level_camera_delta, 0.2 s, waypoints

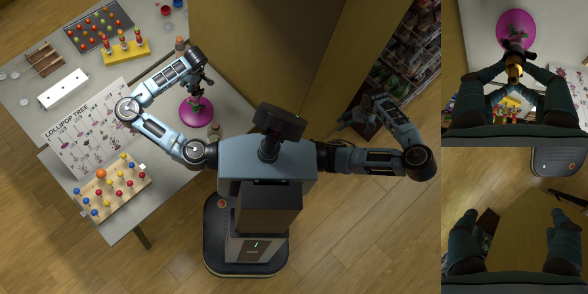R 577 1654 766, 0 100 0, -100 0 1, 112, tips 19 -66 131, 19 66 131, -19 66 131, -19 -66 131. L -73 1650 938, -10 99 10, -55 2 -83, 22, tips 19 18 130, 19 -20 131, -19 -6 126, -19 5 126. Base. Camera 1897, 2 93 37, 100 -3 0

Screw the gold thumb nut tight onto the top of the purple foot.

R500500500 L499498499500490500506t500504500i500496500m500496500r500504500 B500500500
